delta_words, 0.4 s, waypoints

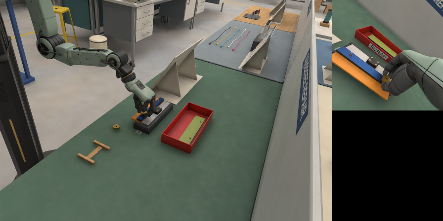R -41 638 887, 0 100 1, 91 0 -41, 19, tips 20 35 148, 31 74 150, 8 74 149, -13 51 67. Base. Camera 712, 6 57 82, 100 -10 0

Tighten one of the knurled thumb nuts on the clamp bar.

R right 1 up 1 cw 26 close 15t502509498i499496499m500496498r500500500 B500500500
